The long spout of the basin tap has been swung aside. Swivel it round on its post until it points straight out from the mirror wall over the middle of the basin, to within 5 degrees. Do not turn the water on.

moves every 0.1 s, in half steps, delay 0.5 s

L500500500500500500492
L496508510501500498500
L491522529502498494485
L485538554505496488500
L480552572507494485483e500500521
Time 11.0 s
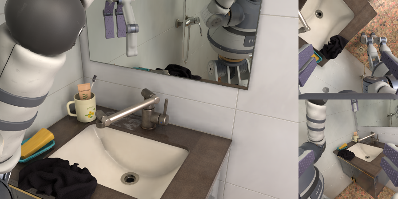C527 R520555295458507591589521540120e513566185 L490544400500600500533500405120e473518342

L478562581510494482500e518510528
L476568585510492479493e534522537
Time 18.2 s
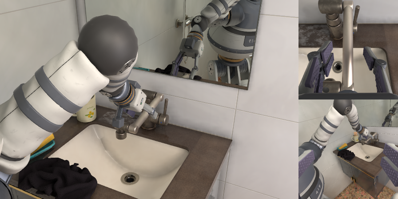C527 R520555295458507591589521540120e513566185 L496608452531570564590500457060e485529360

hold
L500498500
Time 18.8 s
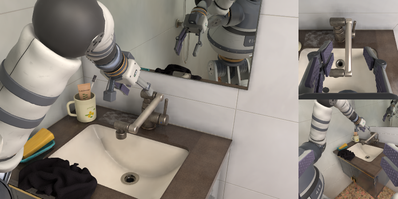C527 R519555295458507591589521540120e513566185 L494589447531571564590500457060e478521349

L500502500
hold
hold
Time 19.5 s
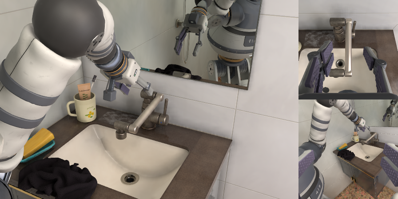C527 R520555295458507591589521540120e513566185 L494590448531571564590500457060e478521349

hold
hold
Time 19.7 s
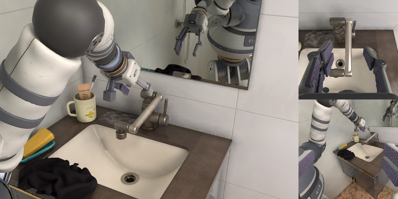C527 R520555295458507591589521540120e513566185 L494590448531571564590500457060e478521349

hold
hold
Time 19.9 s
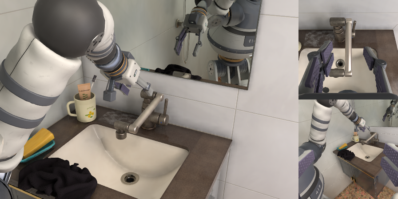C527 R520555295458507591589521540120e513566185 L494590448531571564590500457060e478521349

hold
hold
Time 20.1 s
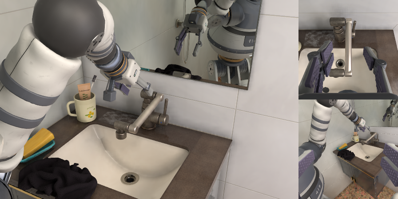C527 R520555295458507591589521540120e513566185 L494590448531571564590500457060e478521349

hold
hold
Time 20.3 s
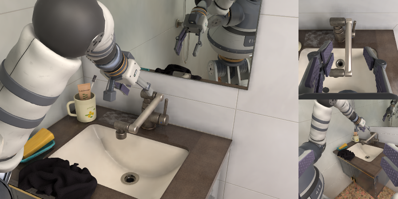C527 R520555295458507591589521540120e513566185 L494590448531571564590500457060e478521349

done
